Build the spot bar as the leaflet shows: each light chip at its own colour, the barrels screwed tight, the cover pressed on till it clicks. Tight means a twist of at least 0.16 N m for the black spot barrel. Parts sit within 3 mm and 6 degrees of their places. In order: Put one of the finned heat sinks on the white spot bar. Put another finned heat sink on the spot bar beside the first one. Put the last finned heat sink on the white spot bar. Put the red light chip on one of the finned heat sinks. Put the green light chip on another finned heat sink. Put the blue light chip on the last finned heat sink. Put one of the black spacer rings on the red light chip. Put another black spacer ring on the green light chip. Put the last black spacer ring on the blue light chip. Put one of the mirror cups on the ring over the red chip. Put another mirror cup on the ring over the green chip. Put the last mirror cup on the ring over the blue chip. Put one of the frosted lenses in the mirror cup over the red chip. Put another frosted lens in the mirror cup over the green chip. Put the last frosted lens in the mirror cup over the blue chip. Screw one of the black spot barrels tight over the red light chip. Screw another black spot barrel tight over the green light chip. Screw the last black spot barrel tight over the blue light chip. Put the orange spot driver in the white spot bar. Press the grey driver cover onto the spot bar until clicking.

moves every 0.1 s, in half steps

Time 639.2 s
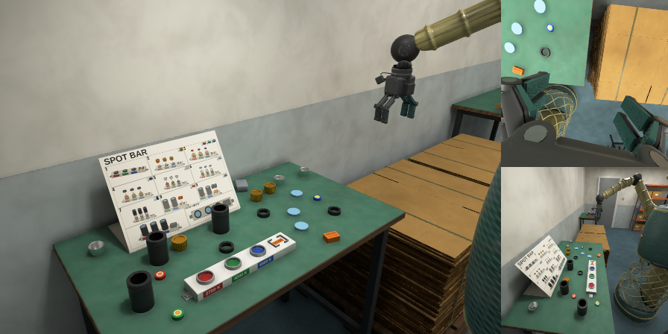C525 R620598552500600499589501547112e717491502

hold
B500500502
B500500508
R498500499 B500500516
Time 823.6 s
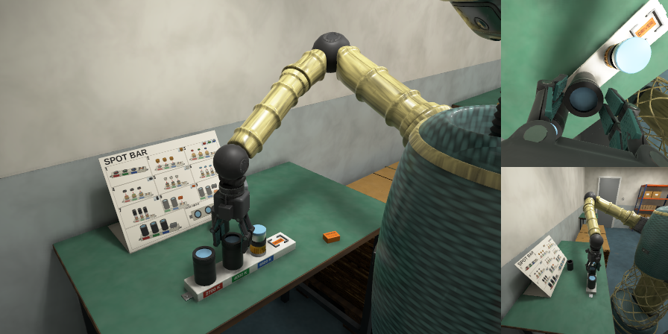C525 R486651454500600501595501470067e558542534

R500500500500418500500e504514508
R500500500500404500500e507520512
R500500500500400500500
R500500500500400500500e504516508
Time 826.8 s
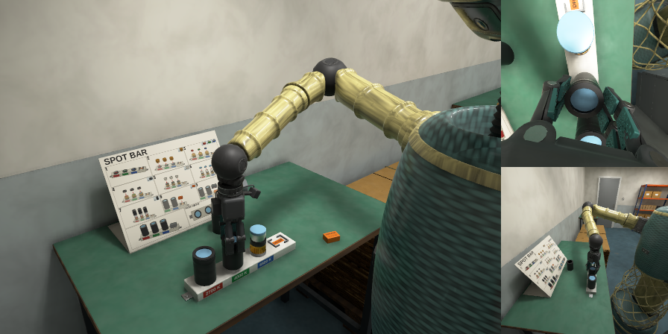C525 R486651454501600501526501403056e560560541

R501500498500556500500
R501500498500580500500e500496500
R500500500500594500500
R500500500500598500500e499492497
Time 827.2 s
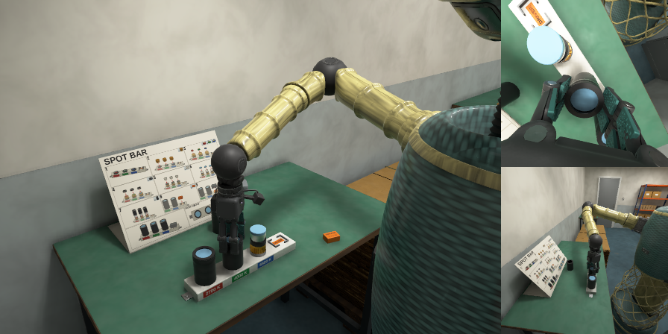C525 R486651454501600501470501405056e560559541

R500500500500600500500e501494498
R502500501500602500500e504494501
R503500499500600500500e503492499
R503500499500600500500e503492499
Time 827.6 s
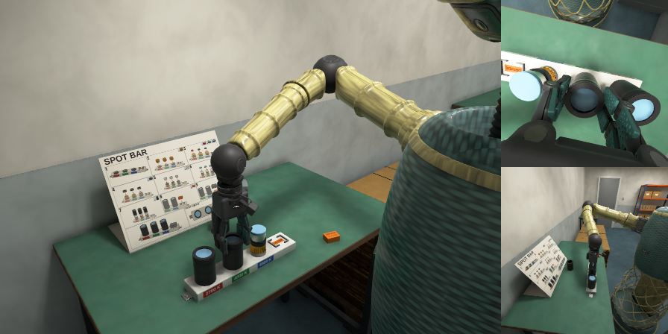C525 R486652454502600499412501452056e560558541

R503500499500602500500
R503500499500600500500e504490501
R503500499500600500500e504494501
R503500499500600500500e503490499
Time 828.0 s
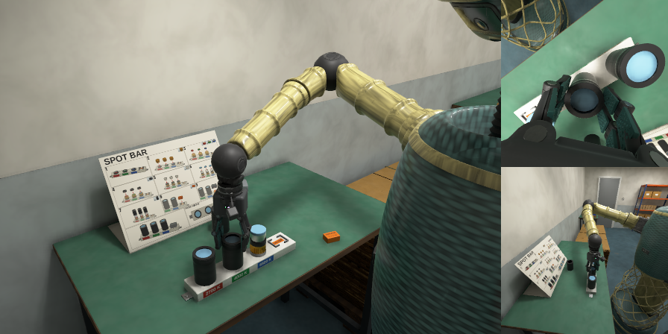C525 R485652454501600498402501518056e560556540

R503500499502600501500e503488499
R503500499502600501500
R503500499500600500500e501486496
R504500498500600500500e499486494
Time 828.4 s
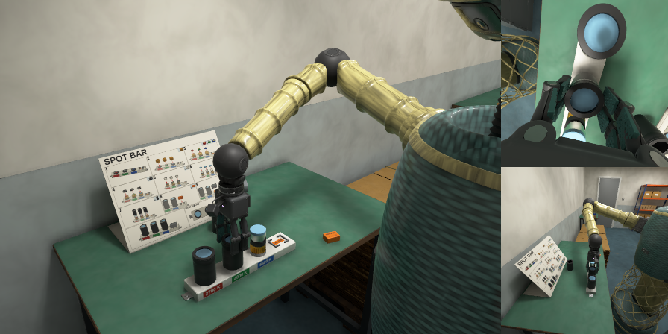C525 R486652454499600498442501582056e561553540

R504500498500600500500e497486493
R504500498500600500500e497486493
R504500498500600500500e497488493
R502500497498600499500
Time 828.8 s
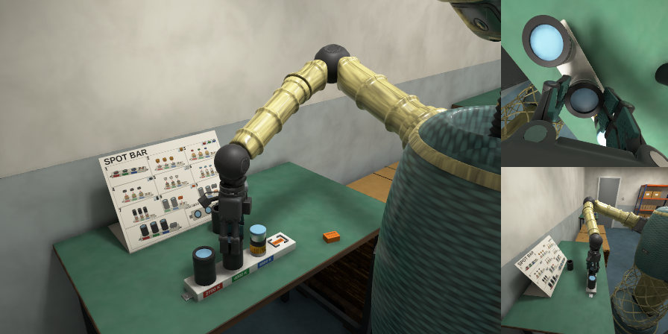C525 R486652454498600500524501597056e560550538

R502500497498600499500e494484491
R502500497500600500500e496488495
R502500497500602500500
R501500498500600500500e494484491
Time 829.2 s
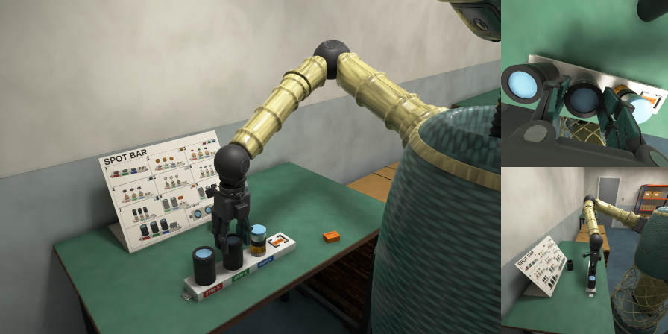C525 R486652454499600501585501552056e559546536

R501500498499600502500e498492496
R501498498499600502500
R501498498499590502500e497484491
R499498497500578500500
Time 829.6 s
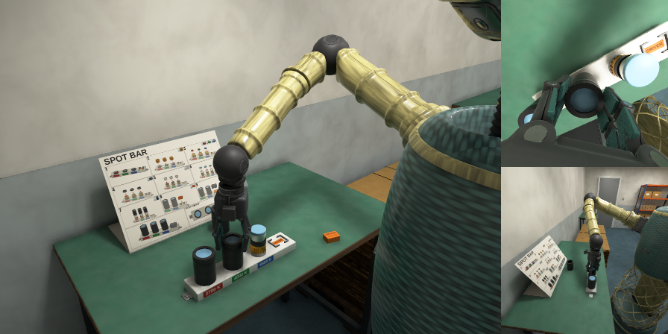C525 R486652454500600501598501481056e558543534

R499498497500554500500e498492496
hold
R501498498499504502500
hold
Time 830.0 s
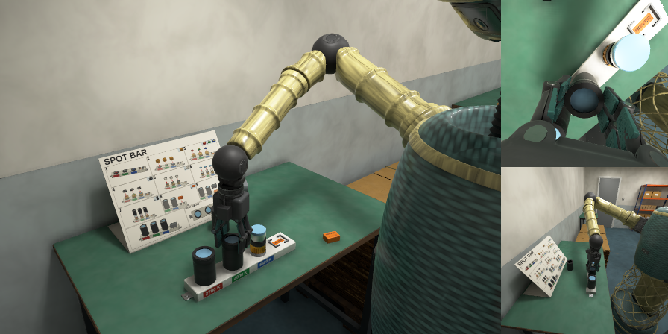C525 R486652454500600501591501458056e558542534

R501498498500500500510
hold
hold
hold
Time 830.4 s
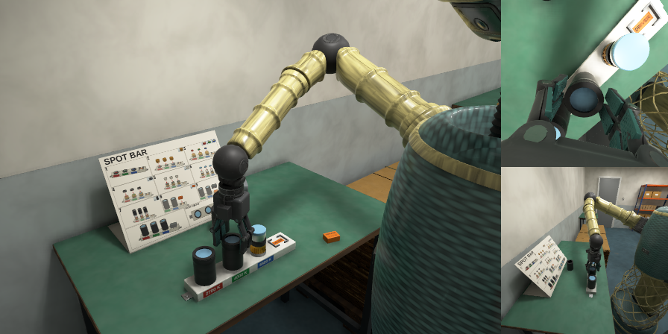C525 R486652454500600501591501458067e558542534

hold
R500500500500480500500
R498500499500452500500e501506503
R500500500500428500500e504514508
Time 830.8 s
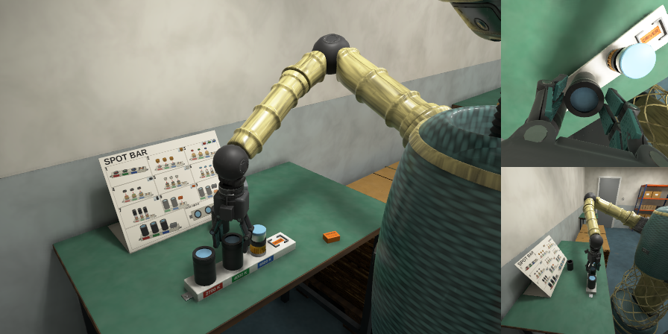C525 R486652454499600501598501481067e558542534

R500500500500410500500e505518511
R500500500500402500500e505518511
R501500498500400500500e503518507
R501500498501400498500e503516507
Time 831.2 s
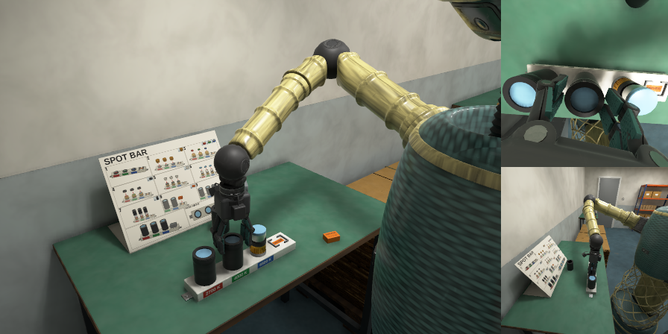C525 R486652454499600500585501553067e559546536

R500500500500400500500e504516508
R500500500500400500500e506516509
R500500500500400500500e504516508
R500500500500398500500e503516507
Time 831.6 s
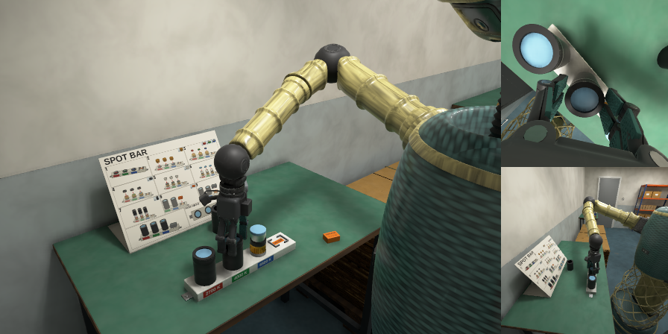C525 R486652454499600499524501597067e560550538

R500500500500400500500e503514507
R500500500500400500500e503516507
R500500500500400500500e503516507
R500500500500400500500e501512503
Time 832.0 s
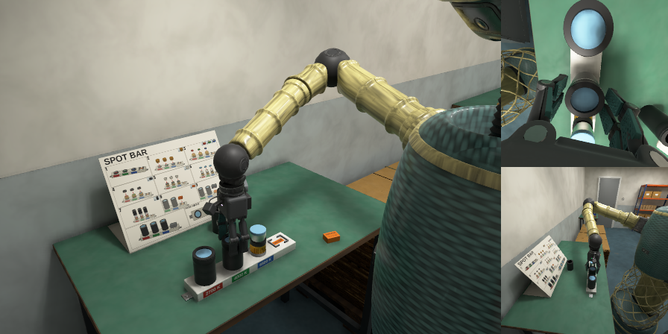C525 R486652455500600498450502586067e561553540

R500498500500400500500e501510503
R501498498502400501500e497512501
R501500498502400501500e499514504
R500502500501398498500
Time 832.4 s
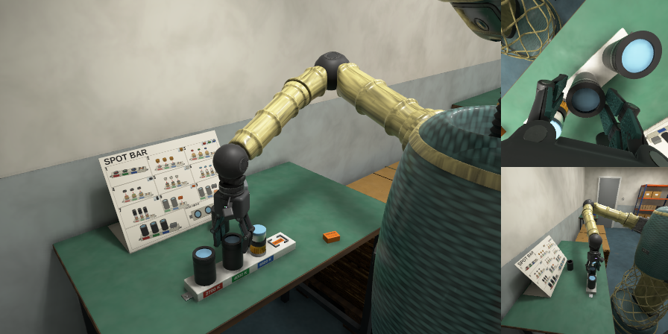C525 R486652455501600499404501527067e561556540

R497500501500400500500e497510501
R498498499500400500500e501514506
R500500500500400500500
R500500500500400500500e497510501
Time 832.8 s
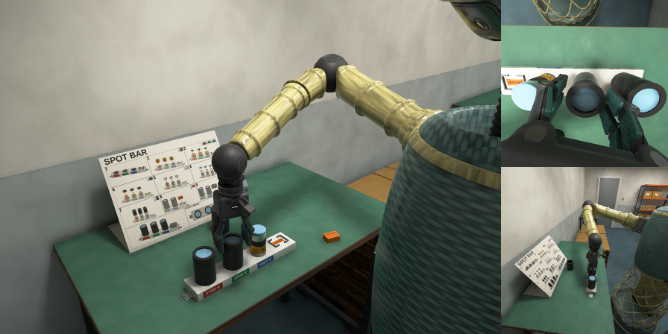C525 R486652455501600499408501461067e560557541

R499500497500400500500e496514499
R499500497500400500500e497510501
R498498499500400500500e497508501
R500500500500400500500e501510503
